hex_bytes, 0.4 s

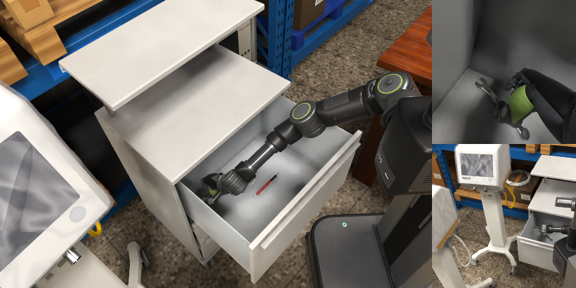R -141 1109 647, -18 98 -11, -52 0 85, 18, tips 19 27 98, 20 73 97, 6 50 70, -12 46 63, -26 44 58. Camera 1638, -8 78 62, 99 10 0

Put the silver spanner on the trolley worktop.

7B7809979800800800C7E800800800800800800800800800800800800800800800
